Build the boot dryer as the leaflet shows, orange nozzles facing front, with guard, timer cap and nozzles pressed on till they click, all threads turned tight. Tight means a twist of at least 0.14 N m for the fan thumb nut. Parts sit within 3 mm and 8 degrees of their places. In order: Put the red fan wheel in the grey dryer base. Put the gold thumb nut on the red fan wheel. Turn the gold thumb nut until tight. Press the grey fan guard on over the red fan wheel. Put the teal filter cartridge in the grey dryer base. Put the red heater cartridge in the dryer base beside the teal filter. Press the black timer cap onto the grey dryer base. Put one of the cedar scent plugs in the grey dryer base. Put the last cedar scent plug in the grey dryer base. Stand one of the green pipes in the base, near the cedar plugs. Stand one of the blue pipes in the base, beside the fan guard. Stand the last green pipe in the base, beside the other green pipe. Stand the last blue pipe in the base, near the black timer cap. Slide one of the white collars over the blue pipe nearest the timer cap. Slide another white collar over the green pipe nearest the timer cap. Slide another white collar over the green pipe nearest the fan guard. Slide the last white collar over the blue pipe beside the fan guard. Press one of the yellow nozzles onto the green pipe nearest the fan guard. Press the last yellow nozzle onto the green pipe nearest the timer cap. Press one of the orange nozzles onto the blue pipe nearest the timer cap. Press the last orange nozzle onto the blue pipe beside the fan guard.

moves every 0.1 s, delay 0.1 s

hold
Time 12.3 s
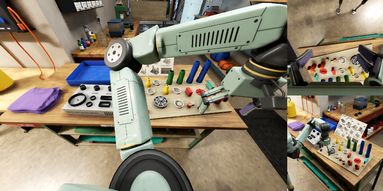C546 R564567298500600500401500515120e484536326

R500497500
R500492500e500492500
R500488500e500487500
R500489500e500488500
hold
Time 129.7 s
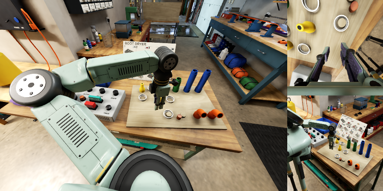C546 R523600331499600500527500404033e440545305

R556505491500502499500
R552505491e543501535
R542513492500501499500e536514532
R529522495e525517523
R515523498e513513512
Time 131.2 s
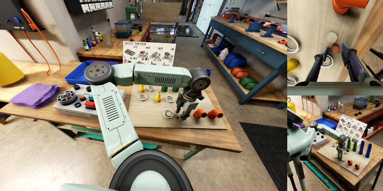C546 R552619326500600500525500403041e461554325

hold
hold
R500500500500500500476
hold
hold
hold
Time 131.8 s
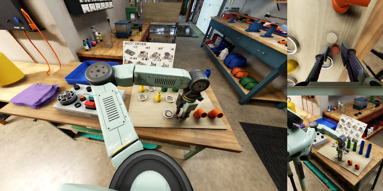C546 R552619326500600500525500403030e461554325

hold
hold
hold
R500500500500500500492
R500495500
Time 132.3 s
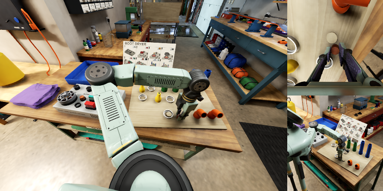C546 R552619326500600500525500403023e461554325

R500488500
R496478500
R489469501
R476469503
R461477504500499500500
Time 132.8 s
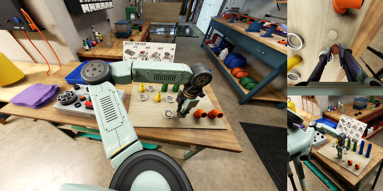C546 R549608326501600500525500403023e456550321

R449487505500498501500
R443491505500497501500
R444493505500497501500
R443493505500497501500
R443493505499497501500
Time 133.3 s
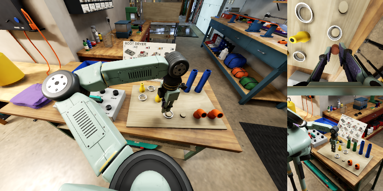C546 R522602329500600501529501404023e434554301

R443493505499497500500e468500451
R444493505500496500500e474496450
R444493505500496501500e479492450
R444493505500497501500e484492452
R443492505500497501500e487497457
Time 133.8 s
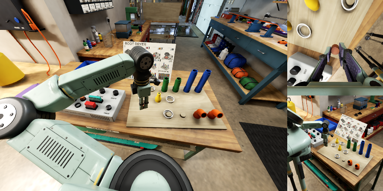C546 R492598331501600500534500406023e420553275

R444493505500496501500e491495460
R443493506500496501500e495491462
R443492505500497501500e496494467
R444492505500497501500
R444494505500496500500
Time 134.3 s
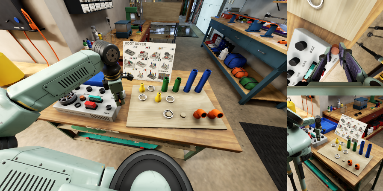C546 R459594334500600500540500409023e416552257

R444495506500496500500e501492479
R443495506500497501500e503487482
R444494505500497502500
R444496505500497501500
R443498506500497500500
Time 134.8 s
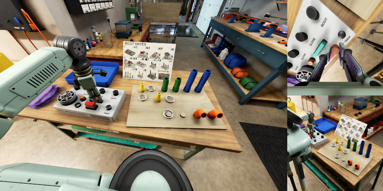C546 R433591336500600500546500411023e416551250

R445500506
R445502506501498501500
R454509505
R467519504500499501500
R481525503
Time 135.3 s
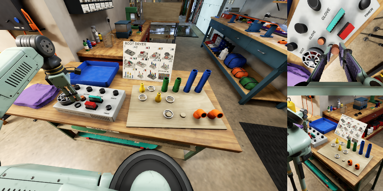C546 R405593339501600500549500413023e415555252

R492523503
R499514501
R501506501
hold
hold
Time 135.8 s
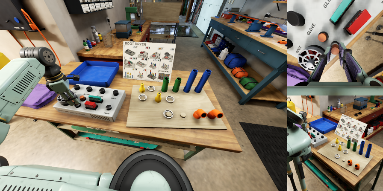C546 R402601339500600500549500413023e414558252

hold
R501502500497500506500
R501505501494500511500
R502506501495500509500
R502505501498500505500
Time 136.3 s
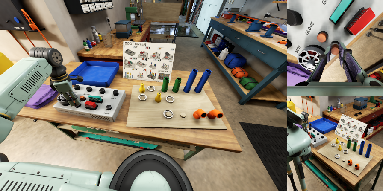C546 R403603339489599494549500413023e415555254

R501503501
R503502501500500500500
R502502501501500496500
R499503499503500493500
R498504499505500492500
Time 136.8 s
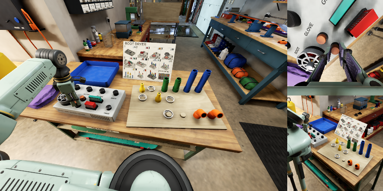C546 R403604340493600496549500413023e415557253

R498506498504500493500
R498508499502500495500
R499511500
R500514500
R500516500
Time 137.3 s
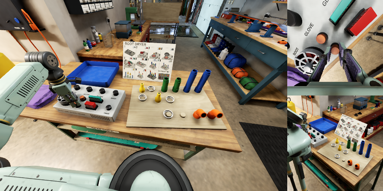C546 R402606340499600500549501413023e414560252

R500515500
R500511500
R500507500
R500503500
R500502500
hold
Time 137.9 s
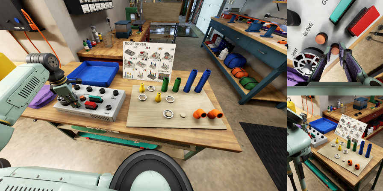C546 R402606339500600500549500413023e414560251

hold
R500501500500500499532
R500500500
hold
R500498500
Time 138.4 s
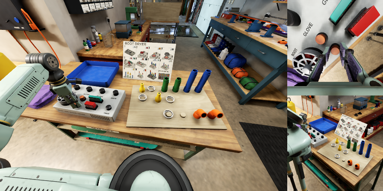C546 R402606339500600500549500413037e414560251

R500492500
R501483500
R504470501
R509461503
R521460508
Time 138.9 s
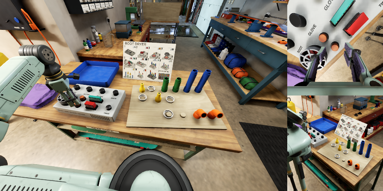C546 R404594340500600500549500413055e415555253

R534466512
R546478516
R550490518
R552496519
R553498519500501500500
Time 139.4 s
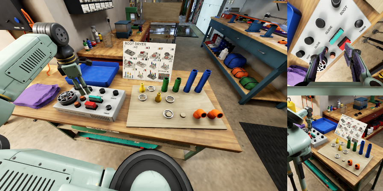C546 R427584348500600500549500413055e419547261

R553499518
R553499519
R552499519
R553498519
R553498518
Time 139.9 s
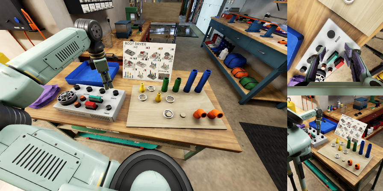C546 R454583358500600500549500413055e424543276

R553499518
R554499519
R553498519
R553498519
R554499519
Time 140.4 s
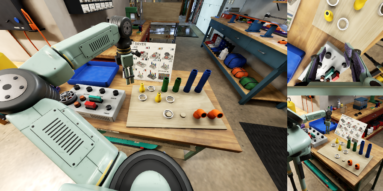C546 R482582368500600500549500413055e434539294

R554499519
R552498518e529505536
R553498518e531508537
R553499519
R553499519
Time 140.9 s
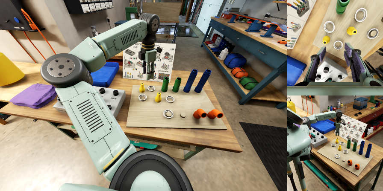C546 R510582377500600500549500413055e451540312

R554499519
R551499518
R548501517
R538509514
R527519510
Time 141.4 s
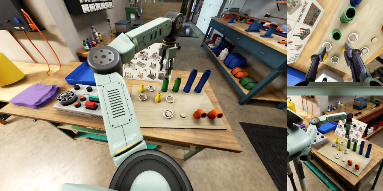C546 R536583387500600500549500413055e473541325

R513521505
R504518502
R500510501
hold
hold
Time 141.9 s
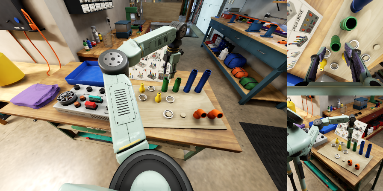C546 R540590388500600500549500413055e474544327

hold
R499508499
R499518498
R499530498
R500536499
R500532500
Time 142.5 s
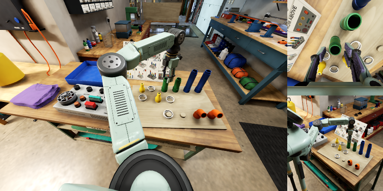C546 R539603387500600500549500413055e472549328

R500523500
R500511500
hold
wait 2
R500499500500500500480
hold
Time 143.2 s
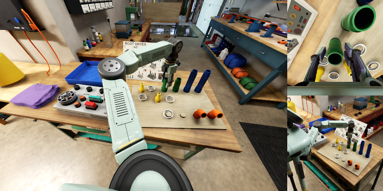C546 R539607387500600500549500413055e471552329

R500500500
hold
hold
hold
hold
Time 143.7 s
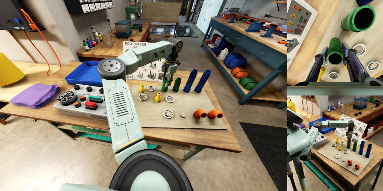C546 R539607387500600500549500413039e471552329

R500500500500500500495
R500497500
R500491500
R499481500
R496471500
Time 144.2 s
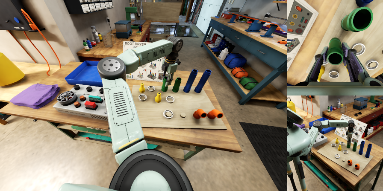C546 R539603387500600500549500413039e471550328

R486466498
R472466497500499500500
R458472495500498500500
R449481495
R445487494499498500500
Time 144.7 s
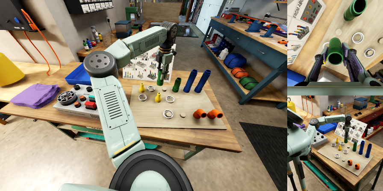C546 R523588386500600501550501413039e462543321

R444490494499498500500
R444491494500498501500
R445493494500498501500
R443493494500497500500
R443494494499497500500
